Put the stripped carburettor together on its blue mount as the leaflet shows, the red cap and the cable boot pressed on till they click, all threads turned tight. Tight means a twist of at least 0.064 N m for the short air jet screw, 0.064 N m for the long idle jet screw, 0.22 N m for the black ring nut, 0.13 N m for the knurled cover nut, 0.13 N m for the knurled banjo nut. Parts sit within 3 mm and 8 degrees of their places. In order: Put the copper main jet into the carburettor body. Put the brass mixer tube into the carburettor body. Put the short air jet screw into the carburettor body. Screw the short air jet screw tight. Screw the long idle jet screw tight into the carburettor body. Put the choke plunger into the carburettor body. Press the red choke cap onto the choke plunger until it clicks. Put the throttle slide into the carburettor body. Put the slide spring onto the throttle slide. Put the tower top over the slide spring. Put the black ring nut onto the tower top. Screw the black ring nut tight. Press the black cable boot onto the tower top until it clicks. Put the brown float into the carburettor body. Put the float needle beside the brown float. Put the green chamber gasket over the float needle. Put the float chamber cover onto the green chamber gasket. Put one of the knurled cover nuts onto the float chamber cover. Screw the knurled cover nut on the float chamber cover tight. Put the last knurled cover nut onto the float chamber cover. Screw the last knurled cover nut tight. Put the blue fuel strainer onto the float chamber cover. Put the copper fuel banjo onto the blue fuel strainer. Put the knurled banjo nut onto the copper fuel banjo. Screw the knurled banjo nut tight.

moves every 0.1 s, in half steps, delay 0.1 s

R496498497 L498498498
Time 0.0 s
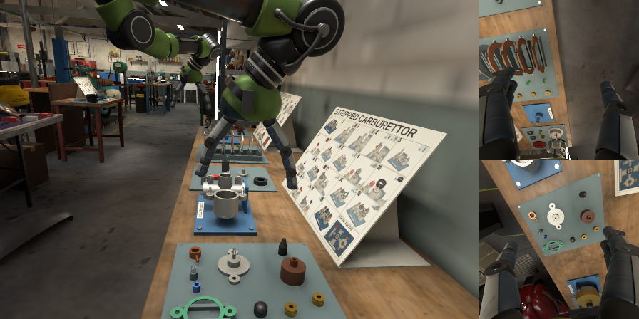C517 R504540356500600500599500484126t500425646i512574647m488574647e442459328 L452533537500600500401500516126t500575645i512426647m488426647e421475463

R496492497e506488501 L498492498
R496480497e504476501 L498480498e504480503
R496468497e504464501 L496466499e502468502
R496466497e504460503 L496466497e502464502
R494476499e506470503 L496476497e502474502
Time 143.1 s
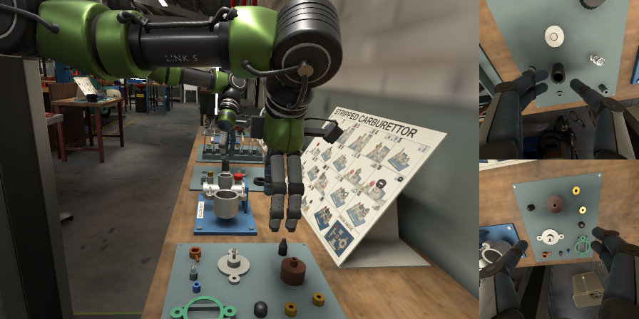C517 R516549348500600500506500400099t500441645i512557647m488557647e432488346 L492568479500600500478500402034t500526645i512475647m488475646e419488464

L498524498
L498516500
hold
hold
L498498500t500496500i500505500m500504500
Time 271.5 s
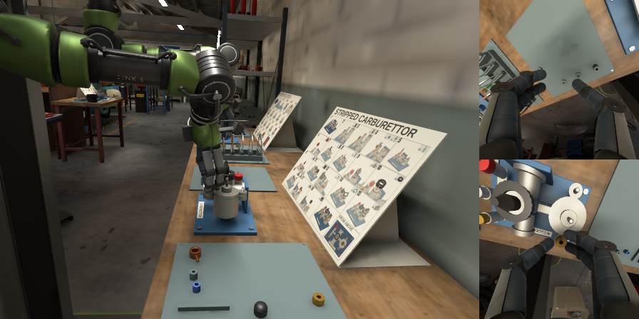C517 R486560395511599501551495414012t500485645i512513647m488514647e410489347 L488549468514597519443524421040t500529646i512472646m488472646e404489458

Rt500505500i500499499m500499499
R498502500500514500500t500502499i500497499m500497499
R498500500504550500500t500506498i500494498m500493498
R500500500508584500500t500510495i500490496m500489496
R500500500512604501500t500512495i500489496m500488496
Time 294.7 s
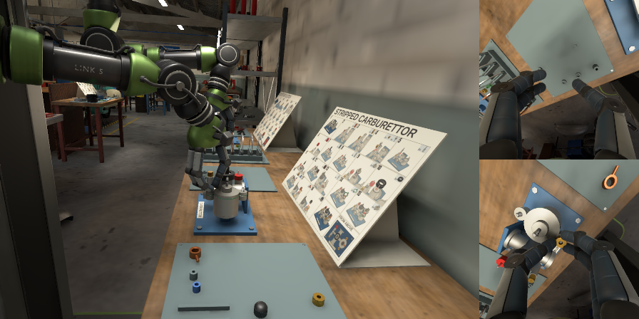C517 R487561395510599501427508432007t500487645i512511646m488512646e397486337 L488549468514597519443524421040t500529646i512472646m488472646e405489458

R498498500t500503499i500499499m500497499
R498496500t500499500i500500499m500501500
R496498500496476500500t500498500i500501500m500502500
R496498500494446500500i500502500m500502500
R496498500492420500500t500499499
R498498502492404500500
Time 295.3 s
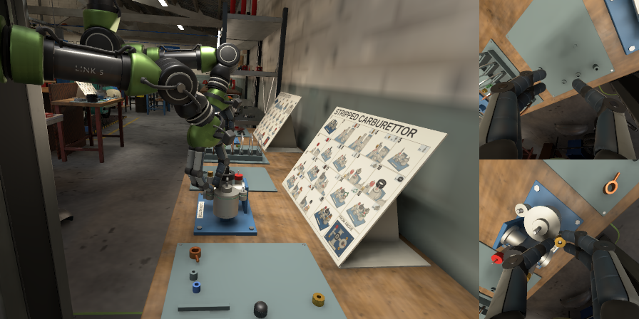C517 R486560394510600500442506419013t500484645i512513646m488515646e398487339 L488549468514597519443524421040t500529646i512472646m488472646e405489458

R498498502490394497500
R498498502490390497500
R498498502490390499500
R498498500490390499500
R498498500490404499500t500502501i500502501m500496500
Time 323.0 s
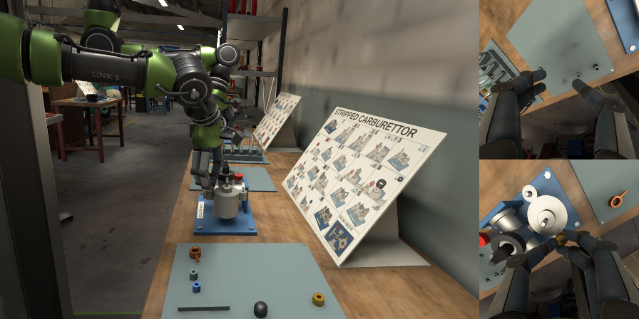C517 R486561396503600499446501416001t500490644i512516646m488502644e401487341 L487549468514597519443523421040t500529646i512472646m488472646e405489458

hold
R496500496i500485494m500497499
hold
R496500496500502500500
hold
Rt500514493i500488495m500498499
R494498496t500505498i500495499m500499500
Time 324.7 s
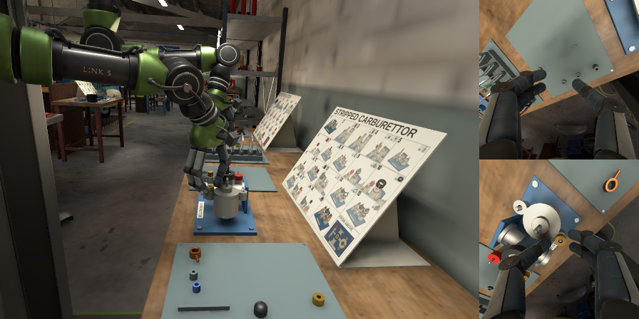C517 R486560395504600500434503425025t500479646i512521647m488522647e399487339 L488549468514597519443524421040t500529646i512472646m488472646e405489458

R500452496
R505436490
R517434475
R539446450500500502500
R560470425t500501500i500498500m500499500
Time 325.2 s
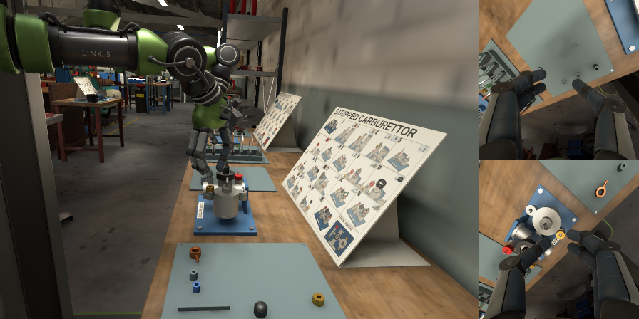C517 R490548391504600501434503425024t500479646i512520647m488520646e398487340 L487549468514597519443524421040t500529646i512472646m488472646e405489458

R577502406
R587526396498498502500i500499500
R590538390498498502500
R590540388
R590542389500500502500
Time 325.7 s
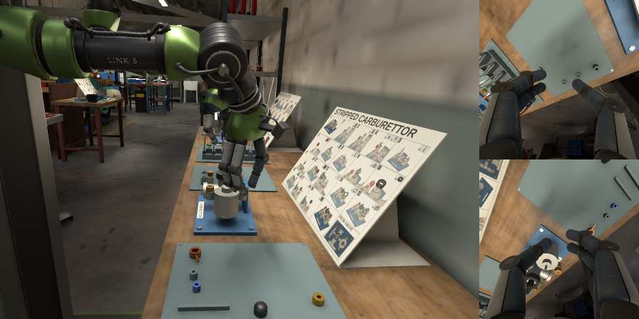C517 R510553368502600501434502425022t500480646i512519647m488519646e411489348 L488549468514597519443524421040t500529646i512472646m488472646e404489458

R590542389
R590542390498500502500
R586542392
R581544400
R564548417498500500500
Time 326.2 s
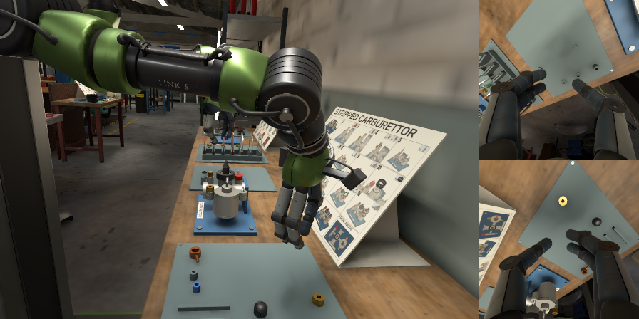C517 R530563343501600500435501424022t500480646i512519647m488519646e436487345 L488549468514597519443524421040t500529646i512472646m488472646e404489458

R543554444
R518554471498498500500
R498548494
R490534505
R492518508500500500500
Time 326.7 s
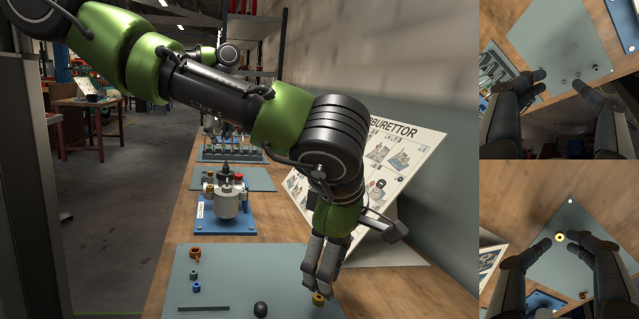C517 R535575336500600500435500424022t500480646i512519647m488519646e447483341 L488549468514597519443524421040t500529646i512472646m488472646e404489458

hold
R498500502
hold
hold
R496508504
R496518506
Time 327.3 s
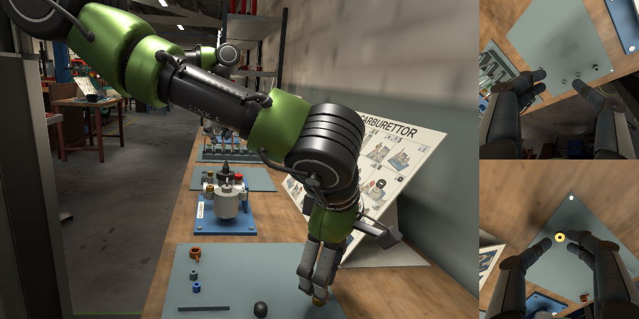C517 R535576337500600500435500424022t500480646i512519647m488519646e447483341 L488549468514597519443524421040t500529646i512472646m488472646e404489458

R498524504
R498522502
R500514502
R498508500
R498504500
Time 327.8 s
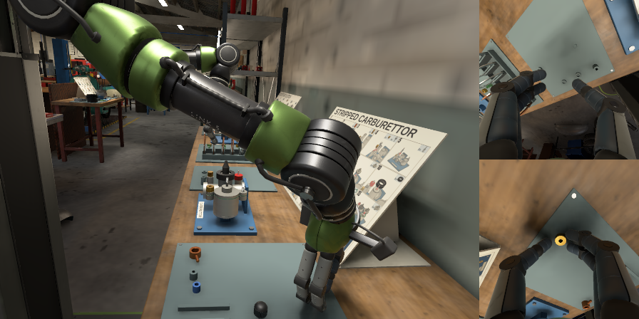C517 R535581338500600500435500424022t500480646i512519647m488519646e450482341 L488549468514597519443524421040t500529646i512472646m488472646e404489458

hold
hold
Rt500505500i500496500m500496500
Rt500506500i500495500
Rt500506500i500495500m500495500
Rt500506500i500495500m500495500
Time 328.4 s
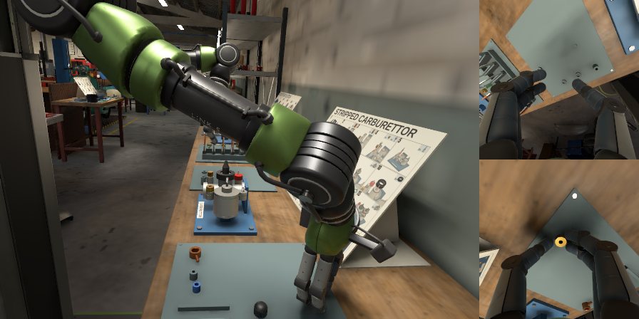C517 R535581338500600500435500424014t500485646i512515647m488516646e450482341 L487549468514597519443524421040t500529646i512472646m488472646e404489458

Rt500506500i500495500m500495500
Rt500500499i500499500m500498500
Rt500504498i500497498m500498499
Rt500508496i500494497m500496498
R498498500t500510496i500493497m500494497
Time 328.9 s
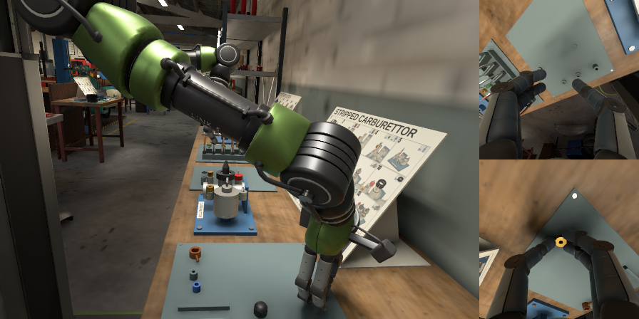C517 R535581338500600500435500424009t500487645i512513647m488513647e450482341 L487549468514597519443524421040t500529646i512472646m488472646e404489458

R498490500
R498480500
R498470502
R498468502
R500476502
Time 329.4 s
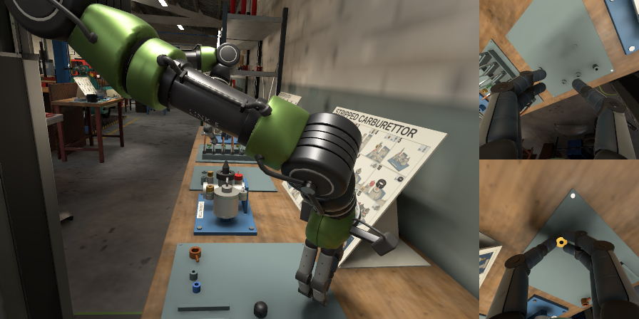C517 R535577338500600500435500424008t500488645i512513647m488513646e447483342 L487549468514597519443524421040t500529646i512472646m488472646e404489458

R498488500
hold
hold
hold
R491482516500488500500
R480466535500472500500
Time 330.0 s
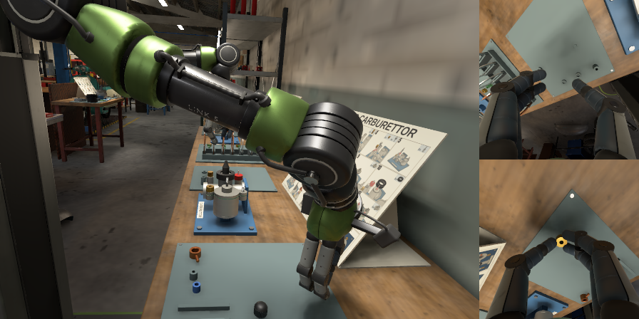C517 R535575338500600500435500424008t500488645i512513647m488513646e446484342 L488549468514597519443524421040t500529646i512472646m488472646e404489458

R464456568500444500500
R451456594500422500500
R440456615500404500500
R433458625500396500500
R433458629500390500500
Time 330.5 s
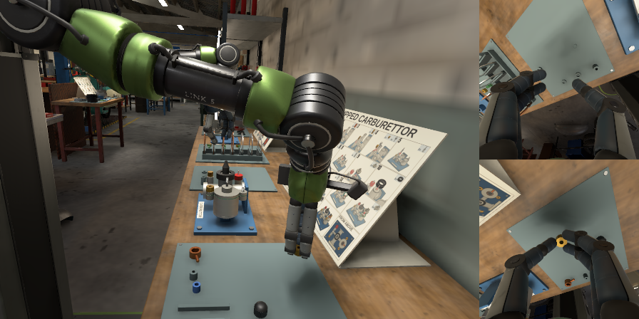C517 R525566356501600499483499401008t500488645i512513647m488513646e438486347 L487549468514597519443524421040t500529646i512472646m488472646e404489458

R431458629500390502500
R433458627500392502500
R434462623500396502500
R440468611500404502500
R449478595500418502500
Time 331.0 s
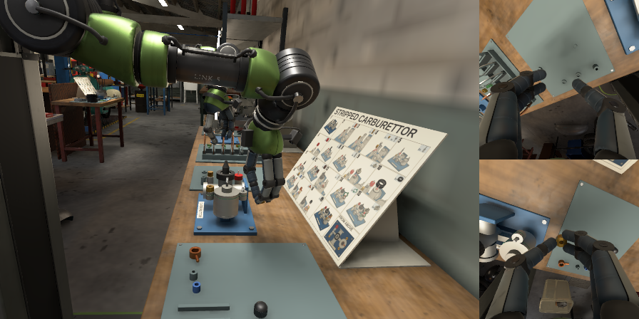C517 R510557385502600499563498422008t500488645i512513647m488513646e437486354 L488549468514597519443524421040t500529646i512472646m488472646e404489458

R467494566502444502500
R480506537502468502500
R489510515
hold
R498500500
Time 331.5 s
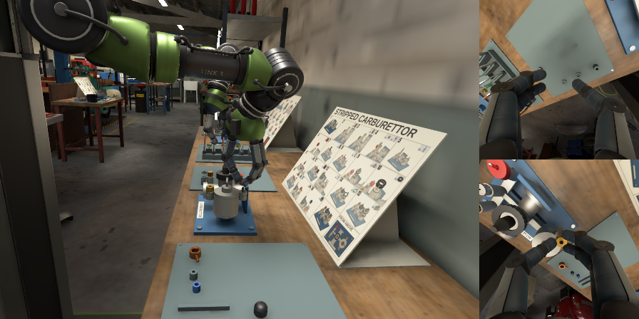C517 R504557396501600499585498447008t500488645i512513647m488513646e438486357 L488549468514597519443524421040t500529646i512472646m488472646e404489458

hold
hold
R500502498
R500504498
R500508498
R498510500
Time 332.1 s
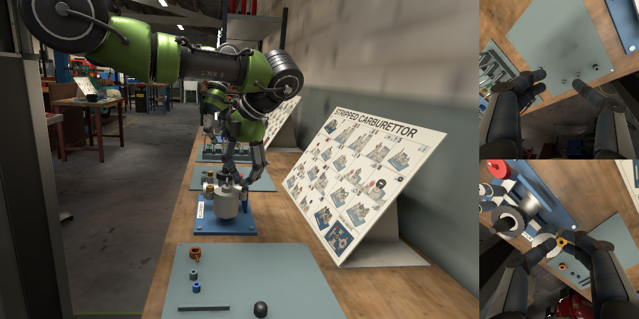C517 R504557396501600500585499447008t500488645i512513647m488513646e439486357 L487549468514597519443524421040t500529646i512472646m488472646e404489458

hold
R498502500
hold
hold
R500506498t500511496i500490496m500492497
R500512498502506502500i500489496m500491497
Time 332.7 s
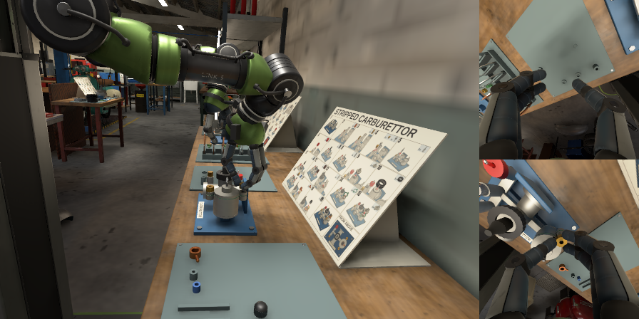C517 R504559396501600500585499447007t500488645i512513647m488513646e439486358 L487549468514597519443524421040t500529646i512472646m488472646e404489458

R502510498502538502500t500511495
R502504498500576500500t500512495
R502502498500602500500i500491496
R500502498500612500500i500493497
R500500498502614500500
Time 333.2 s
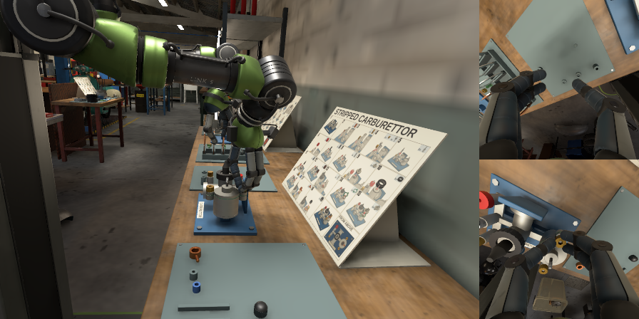C517 R505560396500600499544500410007t500487645i512510646m488511646e432487354 L487549468514597519443524421040t500529646i512472646m488472646e404489458

R500500498500616498500
R500500498500616498500
R500500498500608500500
R502500498499574510500
R502502498499536518500t500510496i500495498m500494498
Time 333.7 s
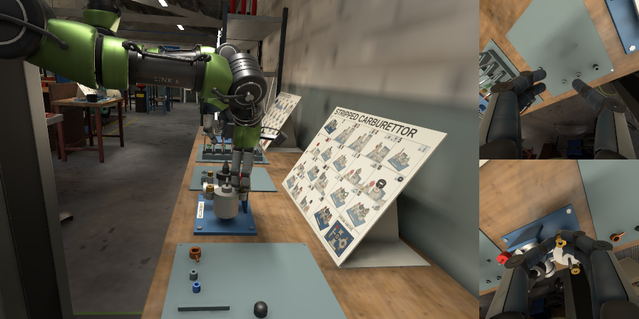C517 R505560396497600499465498406007t500487645i512510646m488512646e421489351 L487549468514597519443524421040t500529646i512472646m488472646e404489458

R502500498499512516500t500503499i500498499m500498499
R500498498500496508500t500499500i500501500m500501500
R498498498502460502500t500498500i500502500m500501500
R496498498508422500500t500497500i500503500m500502500
R496498500510398501500t500497500i500503500m500502500
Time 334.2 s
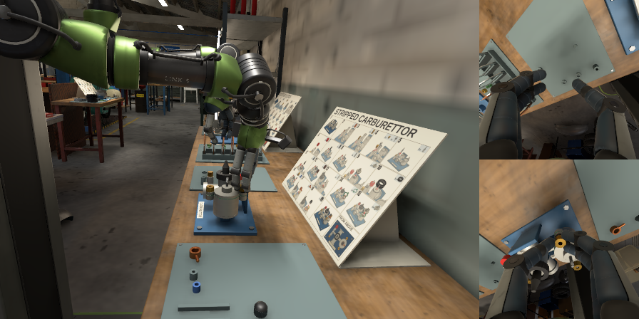C517 R505560396490599499481497402012t500484646i512513646m488514646e427488353 L488549468514597519443524421040t500529646i512472646m488472646e404489458

R496498500512390501500
R496498500512388503500
R496498500512388503500i500501500
R498496500512388503500m500501500
R496496500512394503500t500505500i500497501m500496500
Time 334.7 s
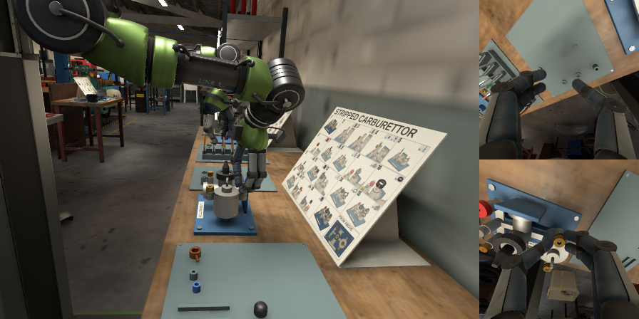C517 R505560396491600499563505423016t500482646i512515646m488516647e441485357 L488549468514597519443524421040t500529646i512472646m488472646e404489458

R496498500508426502500t500506500m500495500
Rt500506500i500496501m500495500
R498502498t500500499i500499500m500498500
R498502498498504500500t500506497i500496498m500497498
R500502498496540500500t500511495i500492496m500493497
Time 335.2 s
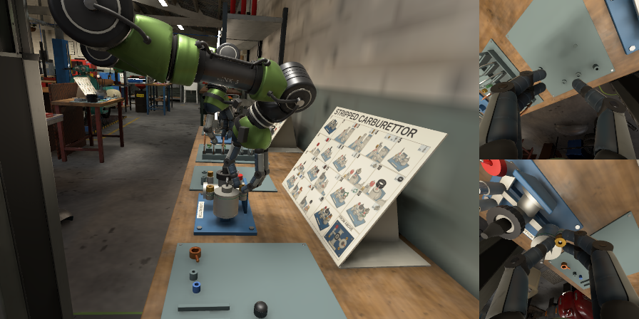C517 R505560396490599499584508447010t500485646i512513647m488512647e446483360 L487549468514597519443524421040t500529646i512472646m488472646e404489458

R500500500492578500500t500515494i500490496m500491496
R500500500490602499500t500514494
R500500500488610499500i500492497
R502500498488614497500
R502498498488614497500
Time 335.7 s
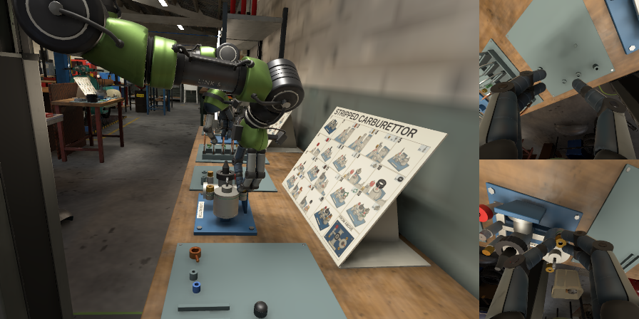C517 R505561396489599498528501404007t500487645i512511646m488511646e435487355 L487549468514597519443524421040t500529646i512472646m488472646e404489458

R502498498490614497500
R502498498490608497500
R500498498494574498500
R500498498498538498500
hold
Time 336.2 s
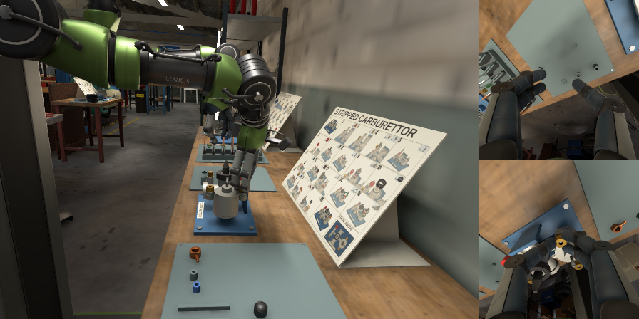C517 R505561396489599499461495408007t500488645i512512646m488511646e425488352 L487549468514597519443524421040t500529646i512472646m488472646e404489458

hold
R500498498498500498500
hold
hold
Rt500509497i500493497m500493497
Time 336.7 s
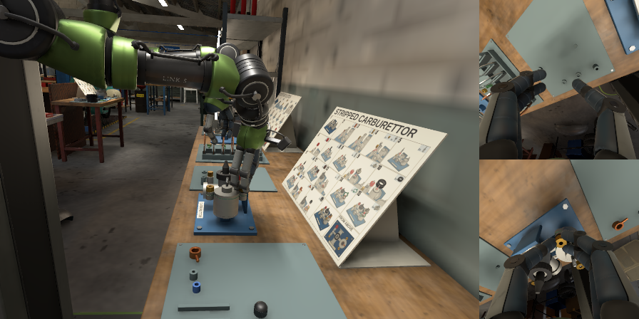C517 R505561396489599499460495408007t500488645i512512646m488511646e424489352 L487549468514597519443524421040t500529646i512472646m488472646e404489458

R498496498500494500500t500503499i500498499m500498499
R498496498504460500500t500499500i500501500m500501500
R498496498508422500500t500498500i500502500m500502500
R498498498512398501500t500498500i500503500m500503500
R498498500512390501500i500502500
R496498500512388501500
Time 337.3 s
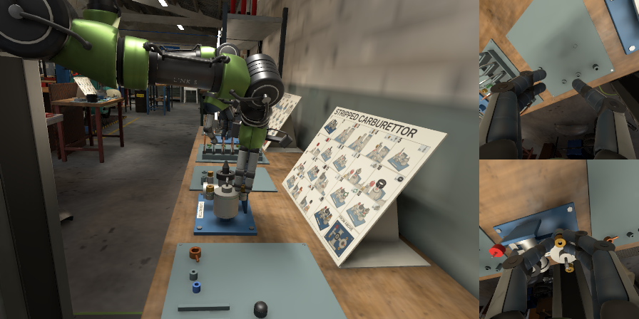C517 R505560396490600499507499400013t500484645i512514646m488514646e432487354 L488549468514597519443524421040t500529646i512472646m488472646e404489458

R496496500512388503500t500500499
R496496498512388503500
R498496498512394503500t500499500i500496500m500496500
R498498500508426502500t500498501i500495500
R498500500m500496500
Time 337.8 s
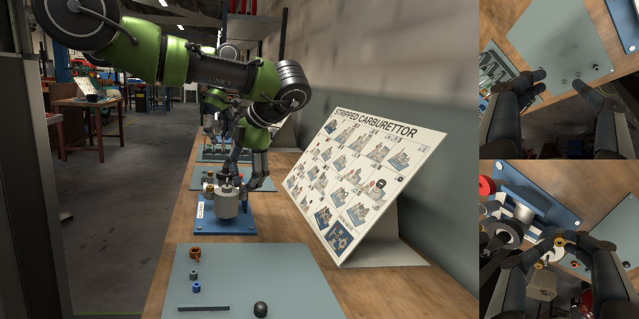C517 R505560396490600499580507440013t500483645i512513647m488513646e446483359 L488549468514597519443524421040t500529646i512472646m488472646e404489458

Ri500495500m500495500
R496502500500506500500t500502499i500498499m500499499
R498502500496540500500t500508498i500495498m500496498
R498502500492576500500t500512495i500492496m500492496
R498500500488602499500t500511495i500491496m500491496
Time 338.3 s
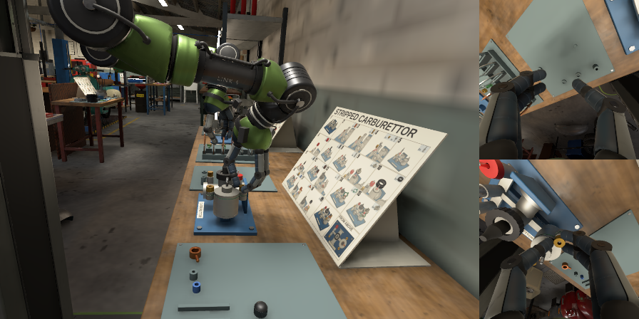C517 R505560396490599499577507436009t500485645i512510646m488511646e444484358 L488549468514597519443524421040t500529646i512472646m488472646e404489458

R498498500488612499500t500511496m500490497
R500498500488614497500t500510496
R500498500490614497500m500490496
R500500500490614497500
R500498500490608497500
